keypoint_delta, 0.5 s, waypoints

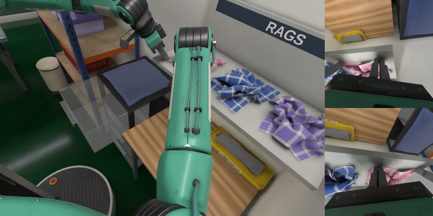R 139 358 471, 24 81 53, -91 0 42, 2. L 45 359 576, 55 82 15, -26 0 96, 5. Base. Camera 1575, 7 76 65, 100 -9 0

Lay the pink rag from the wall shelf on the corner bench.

R500502500505500498496500502 L502502500500500496498500505 B500500500
